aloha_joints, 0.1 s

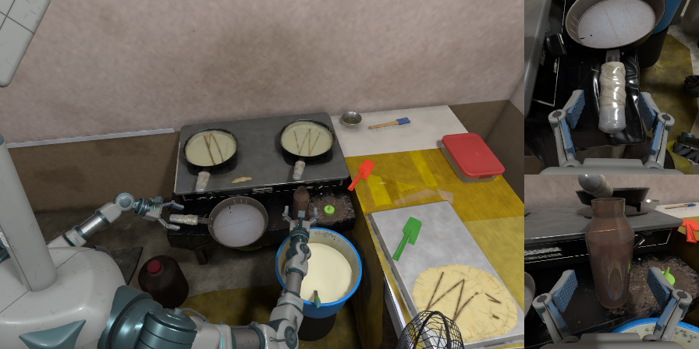R joints 41 29 -31 66 -21 5 -123, 742 -279 84, 95 28 -16, 29 -96 1, 96. L joints 25 32 -19 98 70 -58 115, 543 163 56, 38 -68 -62, -92 -33 -20, 76. Torso joints 149. Base. Camera 3 -507 1133, 60 31 -74, 40 -91 -6
[0.443, 0.563, -0.332, 1.710, 1.227, -1.007, 2.016, 0.80, 0.717, 0.509, -0.535, 1.145, -0.359, 0.094, -2.151, 1.00, 0.149, 0.000, 0.000, 0.000]

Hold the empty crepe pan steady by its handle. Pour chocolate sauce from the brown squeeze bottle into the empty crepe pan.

[0.467, 0.518, -0.362, 1.659, 1.194, -0.986, 2.005, 0.80, 0.794, 0.446, -0.542, 1.011, -0.381, 0.132, -2.163, 1.00, 0.149, 0.000, 0.000, 0.000]
